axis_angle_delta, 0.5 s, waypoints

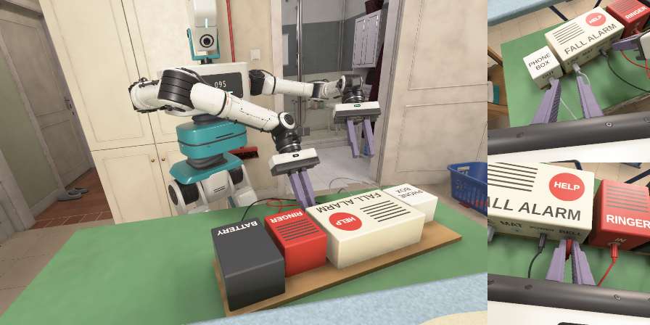R 580 -39 53, 59 -22 -78, -35 -94 0, 12. L 589 192 154, 50 -49 -72, -71 -71 0, 32. Base. Camera 909 -471 410, -76 54 -36, 61 79 -9

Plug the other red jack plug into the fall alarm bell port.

right position: 0.5 -0.2 0.1; rotation: -0.07 -0.99 0.07 0.7; gripper: 0.0
left position: 0.1 0.0 0.0
base: 0.0 0.0 0.0
